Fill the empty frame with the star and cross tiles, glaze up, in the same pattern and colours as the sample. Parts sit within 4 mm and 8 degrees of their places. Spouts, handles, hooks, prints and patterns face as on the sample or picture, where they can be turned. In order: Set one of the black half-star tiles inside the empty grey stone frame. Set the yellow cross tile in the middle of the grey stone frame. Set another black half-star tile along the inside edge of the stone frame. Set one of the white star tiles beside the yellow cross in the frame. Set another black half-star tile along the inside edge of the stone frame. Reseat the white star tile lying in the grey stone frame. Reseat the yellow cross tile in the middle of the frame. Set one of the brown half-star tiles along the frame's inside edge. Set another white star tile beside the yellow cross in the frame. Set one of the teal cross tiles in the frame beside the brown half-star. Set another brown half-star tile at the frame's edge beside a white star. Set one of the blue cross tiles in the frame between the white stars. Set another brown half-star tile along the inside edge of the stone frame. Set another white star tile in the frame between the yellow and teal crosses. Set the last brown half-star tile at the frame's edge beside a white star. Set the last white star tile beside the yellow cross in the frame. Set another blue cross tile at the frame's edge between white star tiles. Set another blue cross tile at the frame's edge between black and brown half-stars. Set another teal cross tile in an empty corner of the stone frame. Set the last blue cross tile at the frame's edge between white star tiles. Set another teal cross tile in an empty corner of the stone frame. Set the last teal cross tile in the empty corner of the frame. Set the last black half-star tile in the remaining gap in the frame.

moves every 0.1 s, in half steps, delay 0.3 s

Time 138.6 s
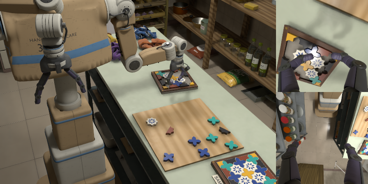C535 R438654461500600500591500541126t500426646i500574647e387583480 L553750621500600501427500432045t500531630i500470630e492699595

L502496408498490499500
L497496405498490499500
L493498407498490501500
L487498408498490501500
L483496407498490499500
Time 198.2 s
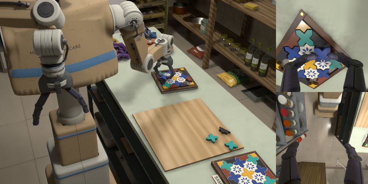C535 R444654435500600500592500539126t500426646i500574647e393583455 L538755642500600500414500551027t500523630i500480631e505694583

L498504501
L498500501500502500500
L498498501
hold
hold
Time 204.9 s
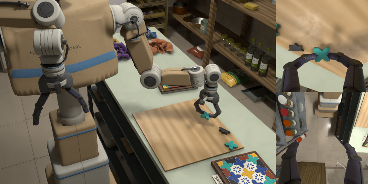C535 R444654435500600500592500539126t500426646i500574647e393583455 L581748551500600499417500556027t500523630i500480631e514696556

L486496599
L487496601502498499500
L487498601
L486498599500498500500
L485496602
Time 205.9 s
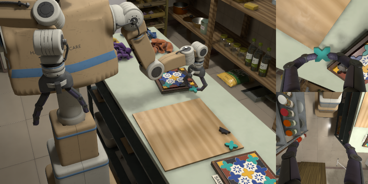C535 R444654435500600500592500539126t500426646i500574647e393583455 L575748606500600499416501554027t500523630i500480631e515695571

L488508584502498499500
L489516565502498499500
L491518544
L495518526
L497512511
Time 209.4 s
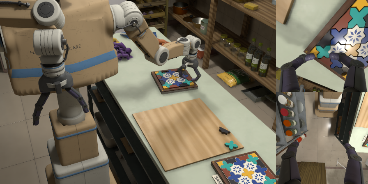C535 R444654435500600500592500539126t500426646i500574647e393583455 L572752633500600501415500553035t500526630i500475631e521687587

L524498400503512495500
L524498400503514495500
L523498402503514497500
L524498400503512495500
L525496402503512495500
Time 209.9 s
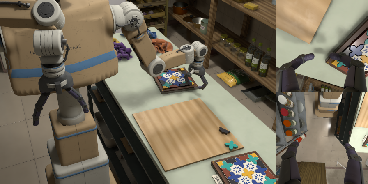C535 R444654435500600500592500539126t500426646i500574647e393583455 L578750609503600505421500561038t500527630i500473631e516694574

L524496400503514495500
L522498400503512495500
L522498400503512495500
L523496402501512496500
L523496402501514496500
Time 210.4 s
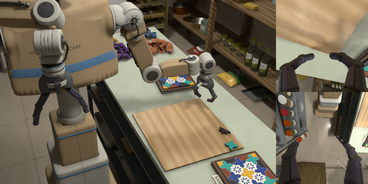C535 R444654435500600500592500539126t500426646i500574647e393583455 L586750581508599509429499571038t500527630i500473631e514696567

L523496402502514493500
L524496400502514493500
L523496402501512496500
L524496400501512496500
L525496402502514493500
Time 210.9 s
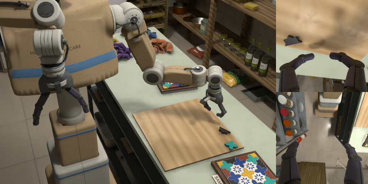C535 R444654435500600500592500539126t500426646i500574647e393583455 L593750553513598511438499579038t500527630i500473631e518695561

L524498400502514493500e538472442
L523502402500512494500
L519508420501510496500
L513516436501510496500
L507518459
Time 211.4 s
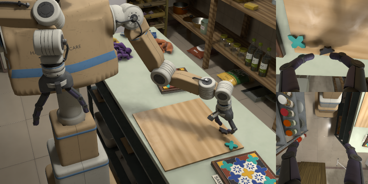C535 R444654435500600500592500539126t500426646i500574647e393583455 L600751526519597512448499586038t500527630i500473631e528689550

L502514477499504498500
L499510490
L498506499
L496504501498500499500
L496500501
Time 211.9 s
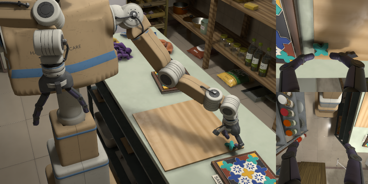C535 R444654435500600500592500539126t500426646i500574647e393583455 L604756510523597513454499589038t500527630i500473631e535682538

hold
hold
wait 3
L495494504
hold
hold
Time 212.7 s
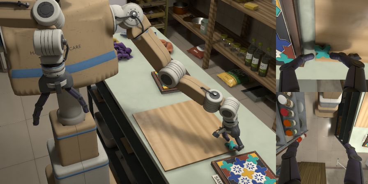C535 R444654435500600500592500539126t500426646i500574647e393583455 L605757510523597512455500589038t500527630i500473631e535681537

hold
L497504503500498500500
L497510503t500494500i500506500
L497506503
L497500503
Li500506500
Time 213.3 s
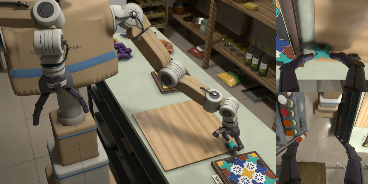C535 R444654435500600500592500539126t500426646i500574647e393583455 L604758510523597512454500589038t500527630i500473631e535681537

Lt500502499i500503498
Lt500500498i500506497
L496494501t500496497i500509495
L496488501t500497499i500505498
L496482501t500495499i500506498
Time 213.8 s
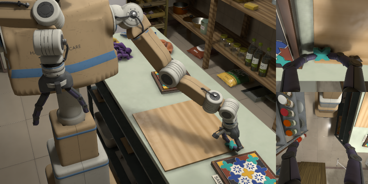C535 R444654435500600500592500539126t500426646i500574647e393583455 L604760510523597512454500589028t500523630i500479631e535681537

L495474505500498500500
L493468512
L490464530500498500500
L485464550500496500500
L477470575500492500500t500495498i500507497
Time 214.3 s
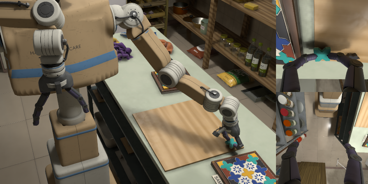C535 R444654435500600500592500539126t500426646i500574647e393583455 L604756511523597512453500588027t500523630i500480630e535682538

L473474597500490500500i500508497
L469482606502488499500t500494497i500509496
L470488608502488499500
L470494608501490502500
L471496604501490502500
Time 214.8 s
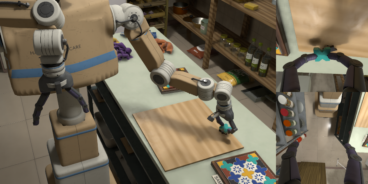C535 R444654435500600500592500539126t500426646i500574647e393583455 L600748529523597513448501585027t500523630i500480630e527690552

L471498604502488499500
L470498608502488499500
L470498608502488499500
L471498606502488499500
L471496606500490500500
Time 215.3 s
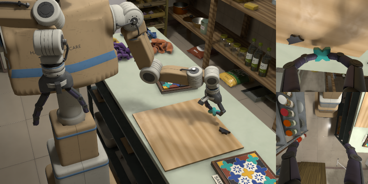C535 R444654435500600500592500539126t500426646i500574647e393583455 L592748558521597515439501579027t500523630i500479630e515696566

L471496606501490502500
L471498604502488501500
L473498603502488499500
L471496606502490499500
L469496606502490499500
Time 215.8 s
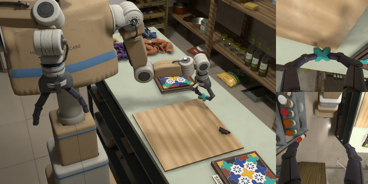C535 R444654435500600500592500539126t500426646i500574647e393583455 L584748587519597517432500573027t500523630i500479630e506697570

L471496606502488499500
L472498607502488499500
L473496605502490499500
L471496606500490500500
L471496606500488500500
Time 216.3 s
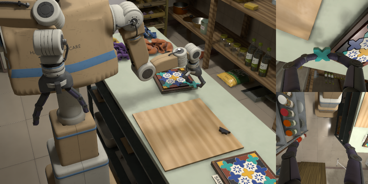C535 R444654435500600500592500539126t500426646i500574647e393583455 L576748616517597519424500565027t500523630i500479630e506697573

L471496606502488501500
L472496607502488501500
L473498603502490499500
L475506588502492499500e520466550
L480514570502492499500
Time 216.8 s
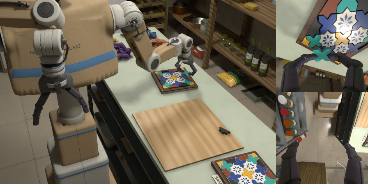C535 R444654435500600500592500539126t500426646i500574647e393583455 L569748645515597520418500557027t500523630i500479630e512692583

L488518545
L491516527
L493514512
L497508503t500495497i500507497
L498504501500498500500t500497498i500504499
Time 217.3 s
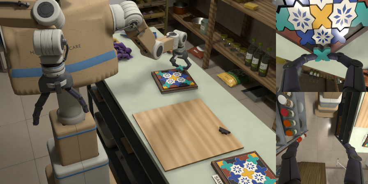C535 R444654435500600500592500539126t500426646i500574647e393583455 L564752664514597521415501552027t500523630i500479630e517683597

L498502501i500503499
Lt500498499
Li500504499
hold
hold
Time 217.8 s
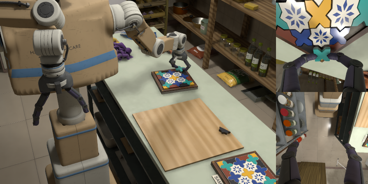C535 R444654435500600500592500539126t500426646i500574647e393583455 L564754665513597522414500551027t500522630i500479631e517682598

hold
hold
L498498499
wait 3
L498498501494502502500
L500500500490502503500
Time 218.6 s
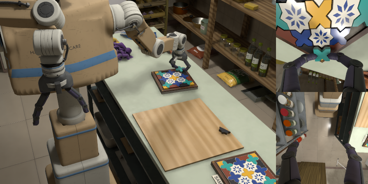C535 R444654435500600500592500539126t500426646i500574647e393583455 L564754665513597522414500551027t500523630i500479631e517682598

hold
L498500499
L498502499
L498504499
L498504501
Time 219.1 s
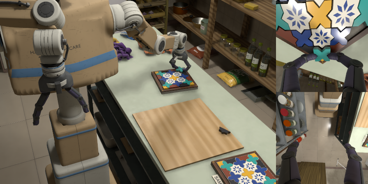C535 R444654435500600500592500539126t500426646i500574647e393583455 L564755665512598518415501552027t500523630i500479631e519679601

L498502501
hold
L496498501
hold
hold
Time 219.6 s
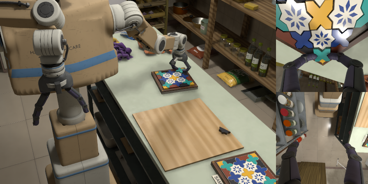C535 R444654435500600500592500539126t500426646i500574647e393583455 L564757664512598518415501552027t500523630i500479631e519679601

L498498501i500503498
Lt500499500i500501500
Lt500501500i500499500
L498496501t500503500i500497500
L498494501t500504500i500496500
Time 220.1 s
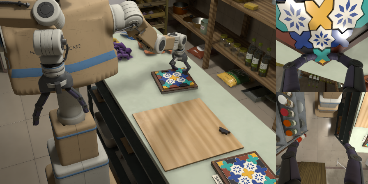C535 R444654435500600500592500539126t500426646i500574647e393583455 L564757665512598518415501552027t500523630i500479631e519678601

L498490501t500502500
L497480497498502501500i500497500
L498472492
L502470479
L508474461498500501500t500505500i500495499
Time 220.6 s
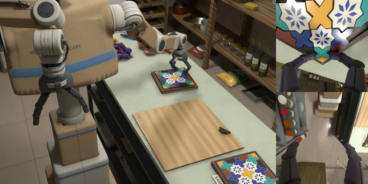C535 R444654435500600500592500539126t500426646i500574647e393583455 L564756665512598518415501552034t500526630i500476631e519679601

L515484436497502503500
L522494415497504503500i500496500
L525498404496504501500
L525498404494502502500
L525498402495502504500
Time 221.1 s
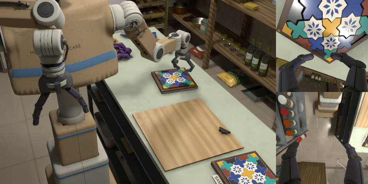C535 R444654435500600500592500539126t500426646i500574647e393583455 L567750653511598516416501554043t500530630i500471630e517685594

L526498406495504504500
L525498404494504502500
L525498404494504502500
L525496404495504504500
L525496404
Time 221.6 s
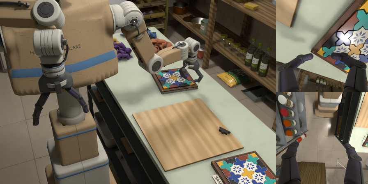C535 R444654435500600500592500539126t500426646i500574647e393583455 L575750626509599512417500556045t500531630i500470631e515692580

L524498406494504502500
L523498404494504502500
L525496404495504504500
L525496404
L525496404494502502500
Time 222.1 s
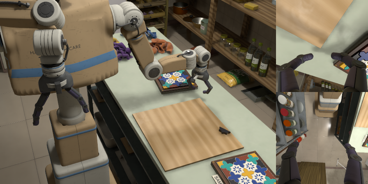C535 R444654435500600500592500539126t500426646i500574647e393583455 L582750599507599509419500559045t500531630i500470631e514695572

L525496404494504502500
L524496408495504504500
L526496406495504504500
L525496404494504502500
L525496404496504501500
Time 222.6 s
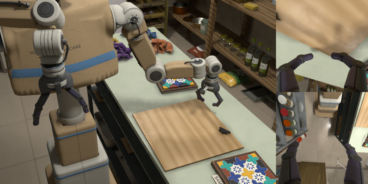C535 R444654435500600500592500539126t500426646i500574647e393583455 L590750572504600506421500561045t500531630i500470631e519694565

L525500404496504501500
L522504409494502502500
L518510422494502502500
L516516437496502501500
L509518458498502501500
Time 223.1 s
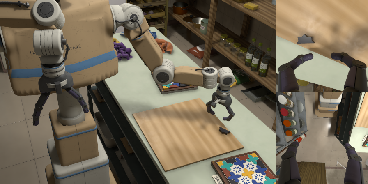C535 R444654435500600500592500539126t500426646i500574647e393583455 L597751546501600502423499564045t500531630i500470631e528690555

L504516478
L499512490
L497508497
hold
L497500503
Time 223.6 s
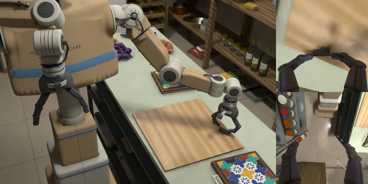C535 R444654435500600500592500539126t500426646i500574647e393583455 L601756533500600501424499565045t500531630i500470631e535684547

hold
hold
hold
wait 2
L496494501
hold
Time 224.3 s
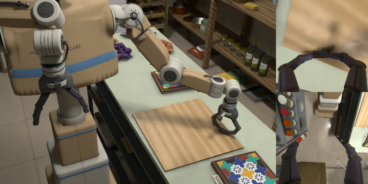C535 R444654435500600500592500539126t500426646i500574647e393583455 L601758533500600500424500565045t500531630i500470631e535684546

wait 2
L494502502500502500500
L492506502500504500500t500493500i500505500
L495504504
L497500503i500505500
Lt500502500i500502500
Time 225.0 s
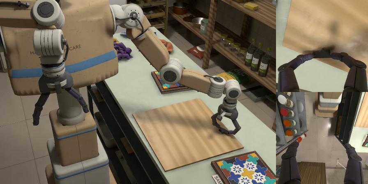C535 R444654435500600500592500539126t500426646i500574647e393583455 L601758533500600500424500565045t500531630i500470631e535684546

Lt500500499i500504498
Lt500498499i500506498
L496496501i500505498
L496490501
L496484501t500496499
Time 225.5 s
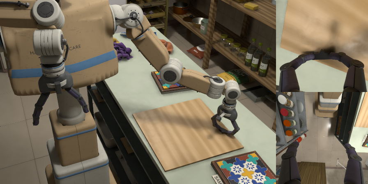C535 R444654435500600500592500539126t500426646i500574647e393583455 L600759533500600500425500566036t500527629i500474630e535684546

L495474504i500505499
L493466510498498501500t500495498i500506498
L484464525498494501500i500508497
L477466544500492500500
L467468567500486500500t500494498i500510497
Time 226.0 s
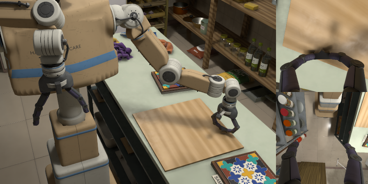C535 R444654435500600500592500539126t500426646i500574647e393583455 L600756534500600500425500566035t500526630i500474631e534685547

L458472588500480500500
L453480598501480502500
L453488598501480502500
L454492598502478501500
L454496598502478501500
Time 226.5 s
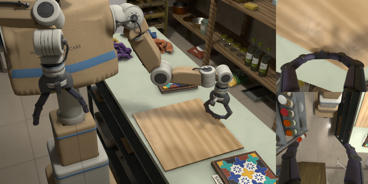C535 R444654435500600500592500539126t500426646i500574647e393583455 L592748550501600499417501556035t500526630i500475631e525691554

L454498596500480500500
L454498596500480500500
L454498596502480501500
L456498595502480501500
L454498598500480500500e484500533
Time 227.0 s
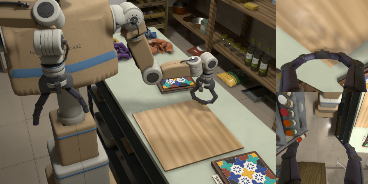C535 R444654435500600500592500539126t500426646i500574647e393583455 L580747577500600499408501539035t500526630i500475631e515696563

L454498596500480500500
L454496596502478501500
L454496596502478501500
L454496598502480499500
L454498596500480500500
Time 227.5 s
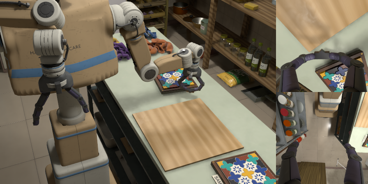C535 R444654435500600500592500539126t500426646i500574647e393583455 L568747603500600499402501520035t500526630i500475631e509697571

L454498596501480502500
L456498595502480501500
L454496598502480501500
L454496596502480501500
L454496596502480499500
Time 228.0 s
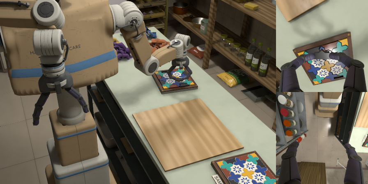C535 R444654435500600500592500539126t500426646i500574647e393583455 L556747629500600499400500501035t500526630i500475631e510694580

L455500591502480499500
L460508582502482501500
L470516564502486501500
L480518541502492499500
L488518524502496499500
